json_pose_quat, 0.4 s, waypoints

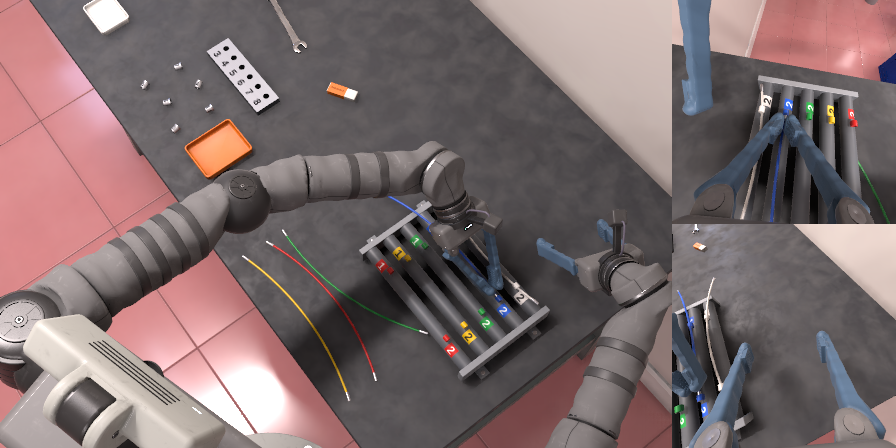R 738 -270 78, 41 57 -71, 80 -60 -2, 100. L 590 -192 55, -21 -64 -74, -95 31 0, 2. Camera 39 -349 1539, 30 28 -91, 58 -81 -6
{"right": {"position": [0.738, -0.270, 0.078], "rotation": [0.179, -0.829, -0.408, -0.337], "gripper": 0.100}, "left": {"position": [0.590, -0.192, 0.055], "rotation": [0.292, 0.546, -0.756, 0.214], "gripper": 0.002}}

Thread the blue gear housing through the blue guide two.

{"right": {"position": [0.737, -0.269, 0.079]}, "left": {"position": [0.588, -0.199, 0.055], "rotation": [0.293, 0.547, -0.755, 0.211], "gripper": 0.000}}
